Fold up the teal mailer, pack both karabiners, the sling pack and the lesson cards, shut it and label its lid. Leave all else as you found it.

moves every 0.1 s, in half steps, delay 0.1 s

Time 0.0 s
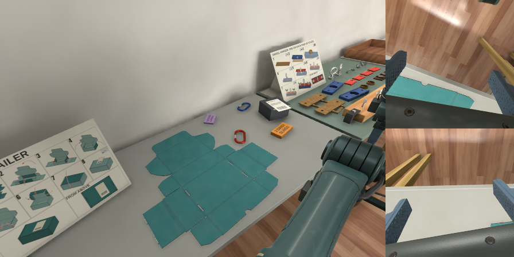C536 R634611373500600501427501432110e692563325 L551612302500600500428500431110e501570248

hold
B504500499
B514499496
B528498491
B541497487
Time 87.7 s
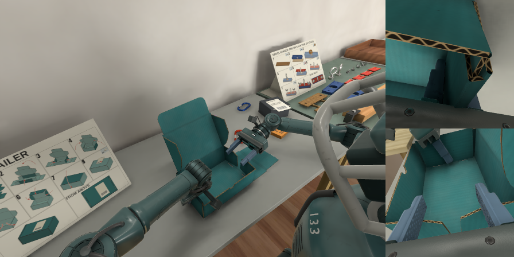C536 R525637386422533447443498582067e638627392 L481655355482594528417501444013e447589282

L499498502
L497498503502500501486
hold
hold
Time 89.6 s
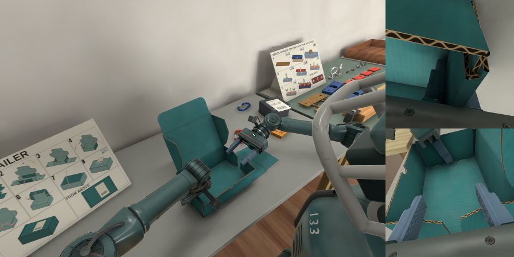C536 R525637386422533447443498582067e638627392 L481655355482595527417501444013e447589282

L499518502
L499522502
L499528502
R499524502 L499534502
L497534500
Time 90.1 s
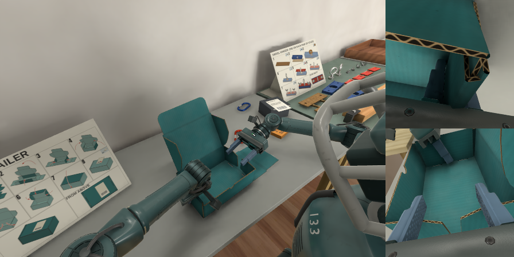C536 R525637386422533447443498582067e638627392 L481656355483594528417501444013e447589282

L497536500
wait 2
R500526500497500495495 L497538500
hold
R500528500497500495490
hold
R500528500498500493484
hold
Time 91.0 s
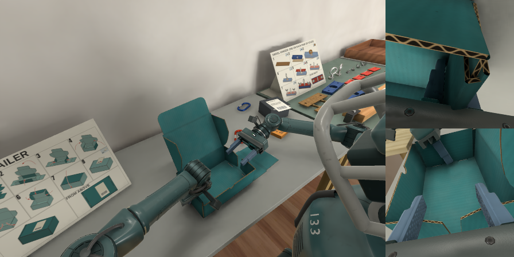C536 R525638386422533447443498582061e638627392 L481656355483595528417501444013e447589282

hold
hold
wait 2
R499520502 L497536500502500504486
R499522502 L497534500
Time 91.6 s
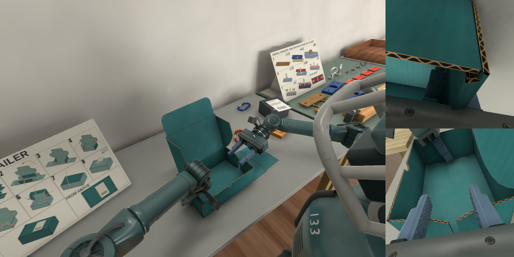C536 R525638386422533447443499582051e638627392 L481656355483595528417501444013e447589282

R499524502 L499532502
L500530503
R499526502
hold
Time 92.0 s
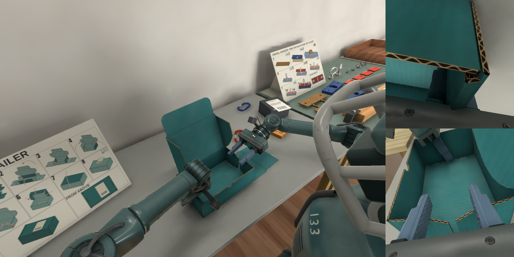C536 R525638386422533447443499582051e638627392 L481656355482595527417500444008e447589282

hold
hold
hold
hold
L500534503503502503509
L500540503
L500544503
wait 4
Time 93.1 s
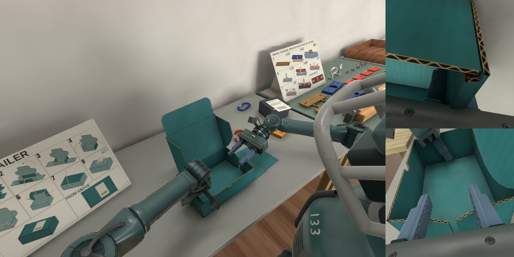C536 R525638386422533447443499582050e638627392 L481656355482595527417500444009e447589282

hold
hold
hold
R505508504 L500534503502502501490
R514492508 L500528503
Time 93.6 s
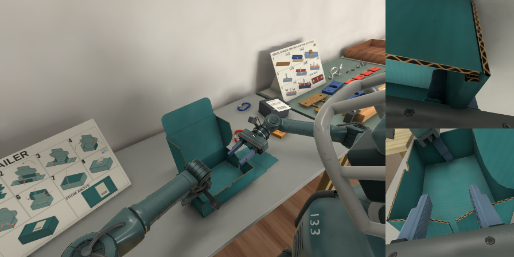C536 R525638386422533447443499582051e638627392 L481656355481595527417500444009e447589282

R538478520 L500526503
R559468532500498500460
R566480535508488499460
R559492532518478497460
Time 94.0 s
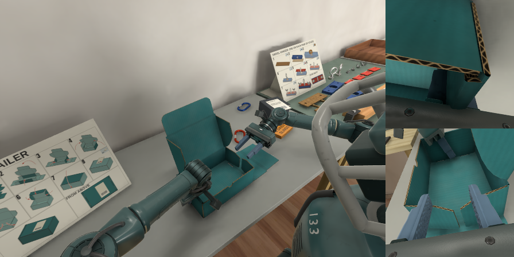C536 R537633391425536445440498580041e645623390 L481656355481595527417499444008e447589282

R546506526529464495460
R537514522538454494500
R531520519542452495500
R531520522542452495500
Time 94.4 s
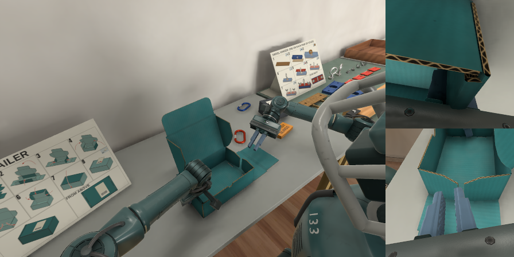C536 R546635396444554437419482556011e639620393 L481656355481595527417499444008e447589282

R532520523542450493500
R531520525542452493500
R530518527542452495500
R531518528542452495500e478476511
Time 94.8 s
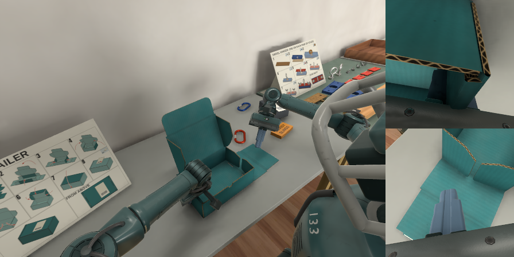C536 R553638401469575441405474517000e632617397 L481656355481595527417500444008e447589282

R531518528542452493500e485474509
R530518529542452493500e494464508
R531516532543450494500e503458505
R531514532542450495500e512462502
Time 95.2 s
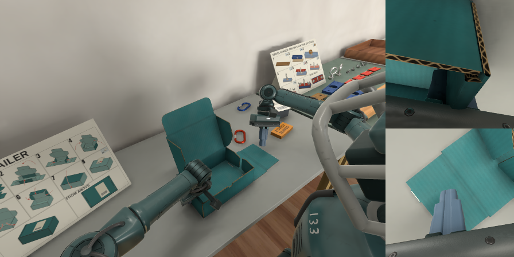C536 R560641407491592461405480475000e630610398 L481656355481595527417500444008e447589282

R531514532541450494500e514476498
R529516534541452494500
R525522533537458496500
R525532530529466495500
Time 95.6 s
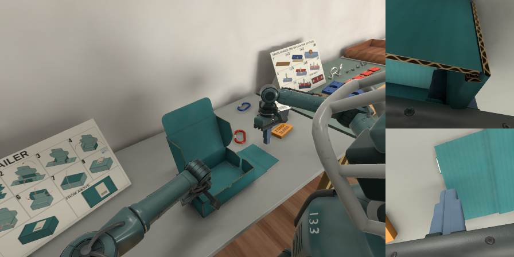C536 R566644413503599486418495444000e633606398 L481656355481595527417500444008e447589282

R524550524518480497500
R517560517
R511554509
R505538504
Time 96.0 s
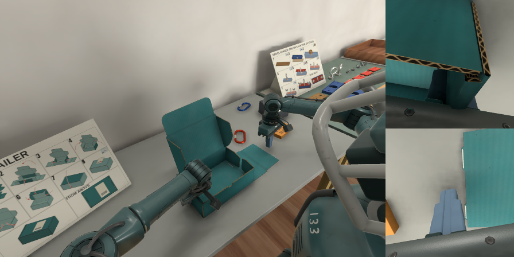C536 R570654417506600498425503434000e637609397 L481656355481595527417500444008e447589282

R500518503
R499506502
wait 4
R497504503
hold
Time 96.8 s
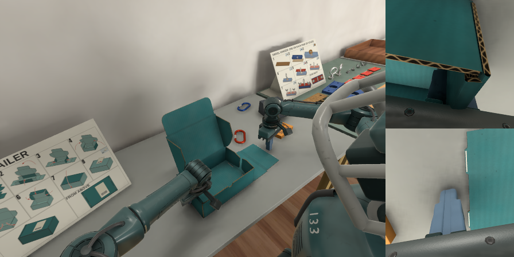C536 R571657417506600498425503434000e638610396 L481656355481595527417500444008e447589282

R497504503
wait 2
R499504502
R499508502
R499512502
R499502502 L499502502500500500500
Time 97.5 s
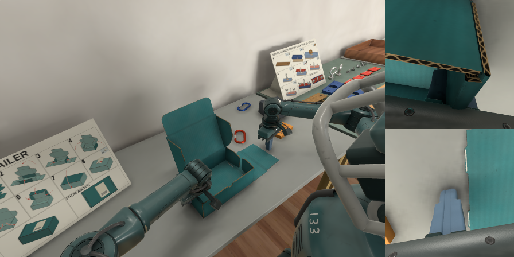C536 R571657417506600498425503434000e638610396 L481656355481595527417500444008e447589282

hold
hold
hold
hold
hold
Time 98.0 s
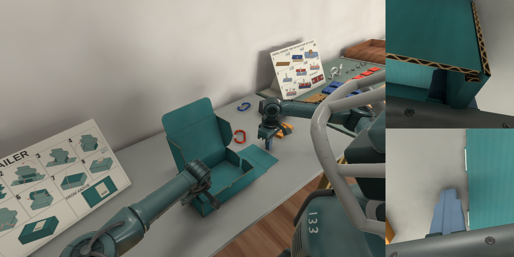C536 R571657417506600497425503434000e638610396 L481656355482595527417500444008e447589282

hold
R501502496
R501502493
R500500500 L500500500
R500500503
hold
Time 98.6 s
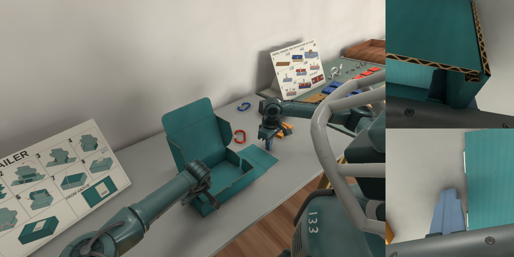C536 R571657417506600497425503434000e638610396 L481656355482595527417500444008e447589282

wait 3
R501502498
R504502495
R502500494
R498500493
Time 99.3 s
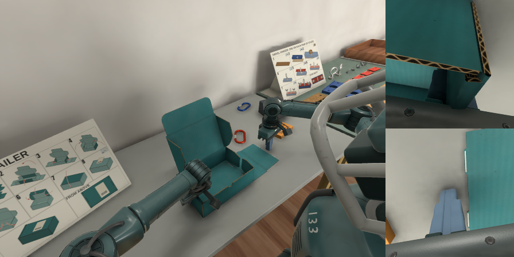C536 R571657417506600498425503434000e638610396 L481656355482595527417500444008e447589282

R492500494
R489500494
R489500494
R491500492
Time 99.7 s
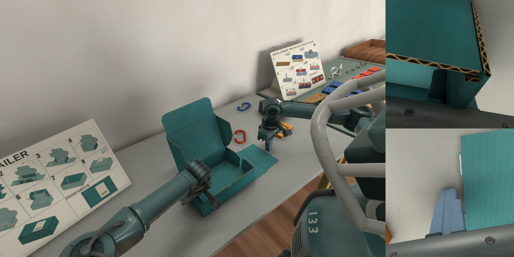C536 R569657415506600497425503434000e637610396 L481656355482595527417500444008e447589282

R491500492
R491500492
R489502494
R502500501
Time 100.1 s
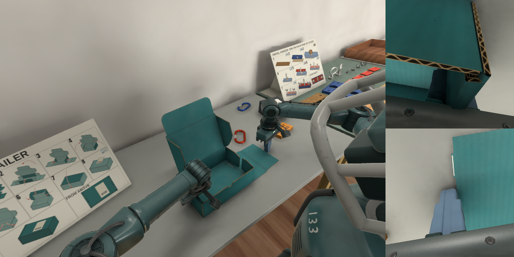C536 R568657414507600498425503434000e636611397 L481656355481595527417500444008e447589282

hold
hold
hold
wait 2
R496500499500500503500
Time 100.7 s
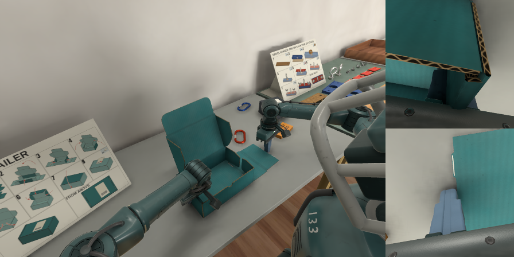C536 R568657414506600497425503434000e637611397 L481656355482595527417500444008e447589282

R494498498502502504500
R494492498509500508500
R494486498520500513500
R493480497532500523500
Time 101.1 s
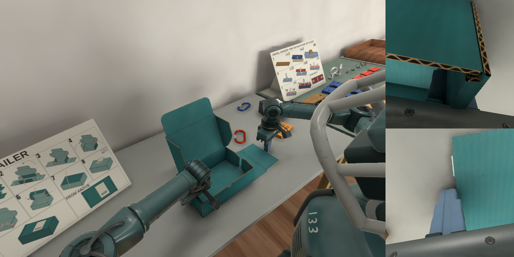C536 R568656414501600505424504435000e639610396 L480656355481595527417500444008e447589282

R493478497542498531500
R490474497545498534500
R488472496541502533500
R485470490518514535500
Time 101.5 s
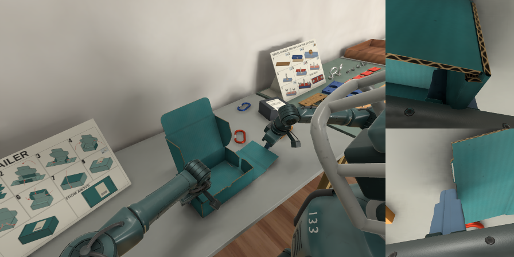C536 R567651414483593532423508436000e649609391 L480656355481595526418499443008e447589282

R486468486490524538500
R481464485472516539500
R478458482466500539500
R474452482465486534500
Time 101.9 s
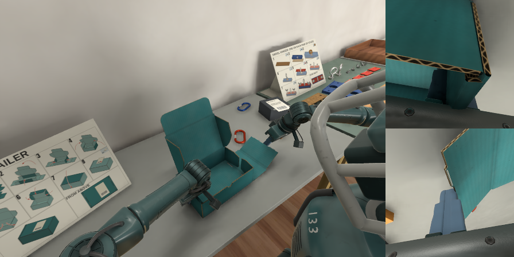C536 R563643411460588526418479446000e658606386 L480656355481595526418500443008e447589282

R471446479469478526500
R462442474471480517500
R455442469471486510530e459496529
R452448467480492499500
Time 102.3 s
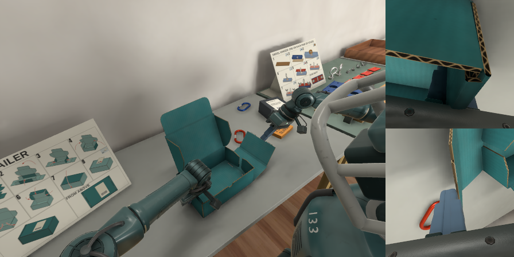C536 R556631406446584500430455444002e655606388 L481656355482595527417500444008e447589282

R453458470490496490540
R449468467497498485540
R448476466498500483540
R446486465498500483500
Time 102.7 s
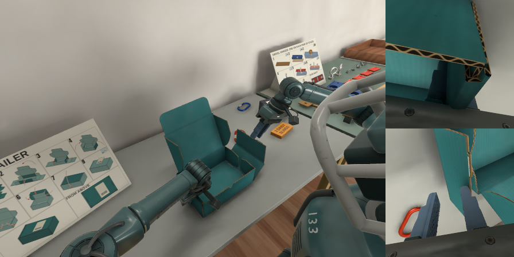C536 R547624400453588495428458445034e644604394 L481656355482595527417500444008e447589282

R448496466500500484540
R449508467502500488533
R455518469503502497538
R462532474505502504500
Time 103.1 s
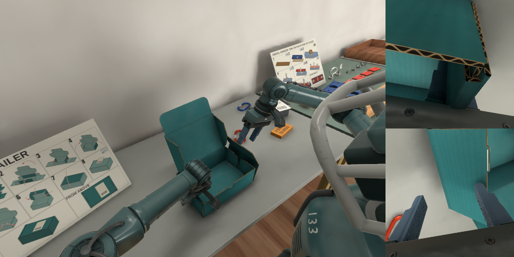C536 R535624392462592495424465445074e625602400 L481656355482595527417500444008e447589282

R466544478508502506500
R471552482512502507500
R474558484512502507500
R480558487512502507496e498518499
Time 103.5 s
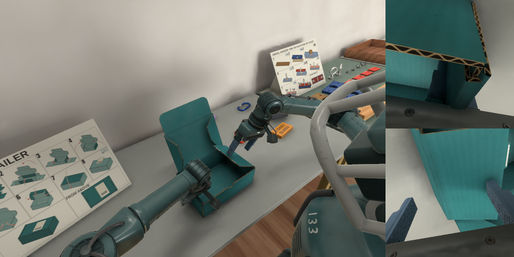C536 R529632388457590502425465444094e622605400 L481656355482595527417500444008e447589282

R486554489512502504488
R489546488515502494500
R490538487518504484489
R495530491520506475500
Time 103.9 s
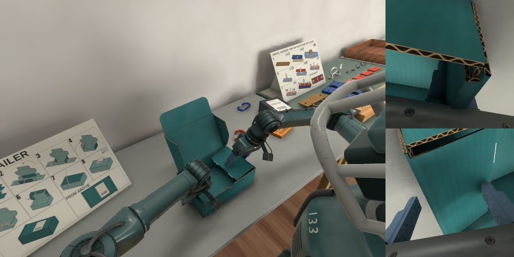C536 R525644385460591514422475442073e617609401 L481656355482595527417500444008e447589282

R501528498518506474488
R505526504517504475500
R508528506513504480485
R509528508508502486500
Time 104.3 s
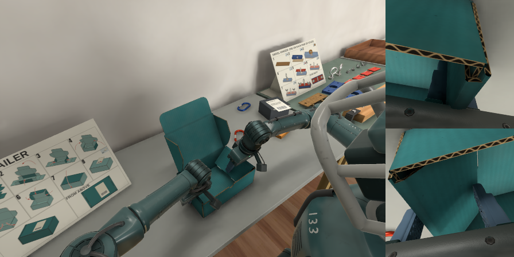C536 R526648386476593526418494443058e608607401 L481656355482595527417500444008e447589282

R508528506502500494484
R509522508
R506518505497500500490
R508512506497500500491
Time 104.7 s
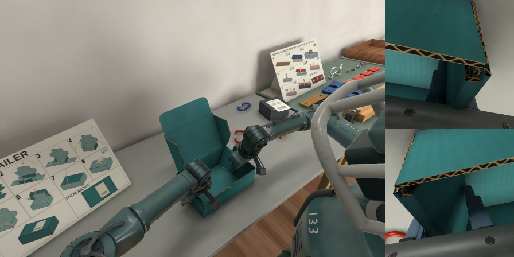C536 R528652387481594529417500444032e607608401 L481656355482595527417500444008e447589282

R506504505499500502468
R508500506
R509496508
R508498506
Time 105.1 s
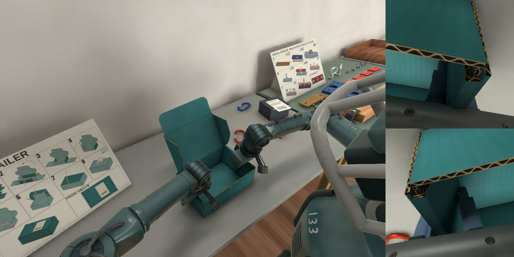C536 R529651388478594527417496444021e611608401 L481656355482595527417501444008e447589282

R507498503
hold
R503498503
hold
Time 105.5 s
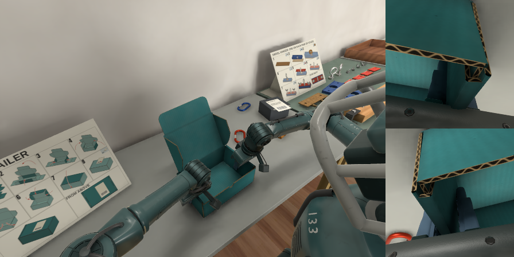C536 R530651388478594527417496444018e611608401 L481656355483595527417501444008e447589281

hold
hold
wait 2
R504500501
hold
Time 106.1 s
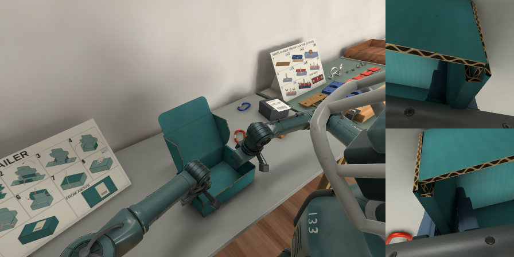C536 R530650389478594527417496444017e611608401 L481656355483595528417502444008e447589281

hold
hold
hold
R503496500
R503494500
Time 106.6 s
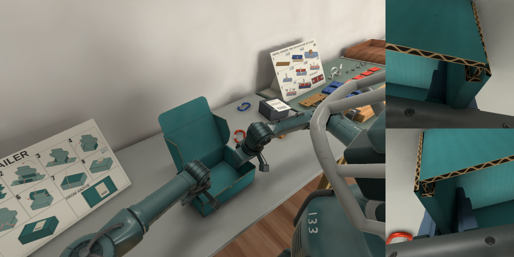C536 R530650388478594527417496445017e611608401 L481656355483595528417502444008e447589281

hold
R502498501
hold
hold
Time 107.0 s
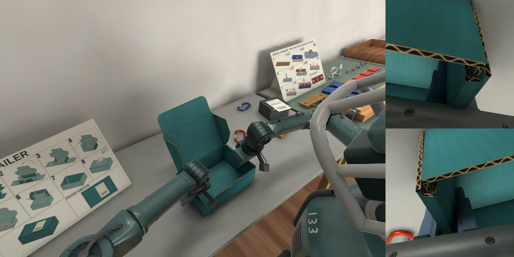C536 R530650389478594527417497445015e611608401 L481656355484595528417503444008e447590281

R502496501
R502494501
R503494500
hold
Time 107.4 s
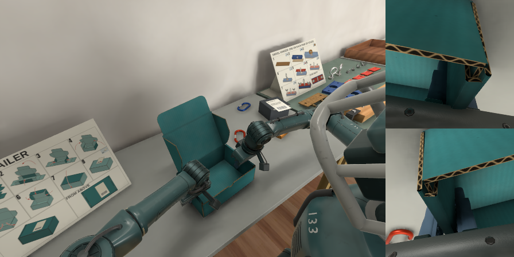C536 R530649389478594528417497445014e611607401 L481656355485595529417503444008e447590280

hold
hold
R500498500501498496510
R500498500501498496508
R502498501503500497500
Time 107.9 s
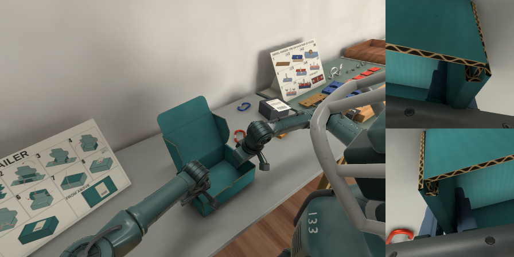C536 R530649388479594527417498444024e611607401 L481656355482595527417500444008e447589282

hold
hold
hold
R498500499500500500478
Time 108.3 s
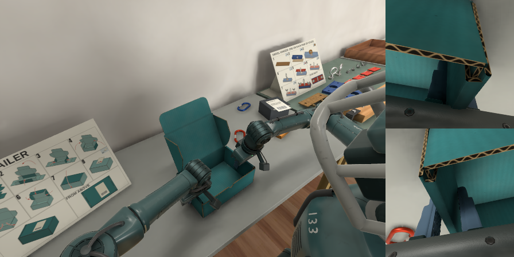C536 R531649389480594528417499444022e610607401 L481656355482595527417500444008e447589282

hold
hold
hold
R500502500
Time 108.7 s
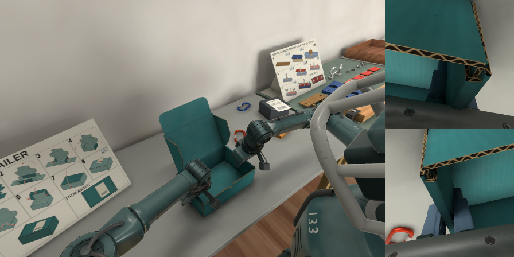C536 R531648389479594528417498444010e611607401 L481656355482595527417500444008e447589282

hold
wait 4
R498508499501500498508
R498522499
R498532499
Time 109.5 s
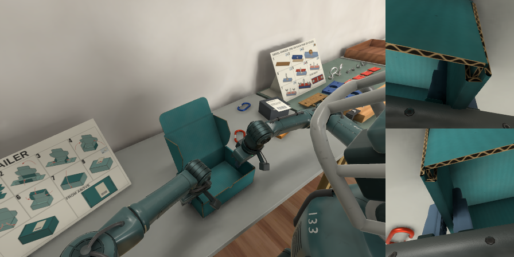C536 R531649389480594528417499444010e610607401 L481656355481595526417500444008e447589282

R500538500498500499508
R500540500
R500542500497500497508
hold
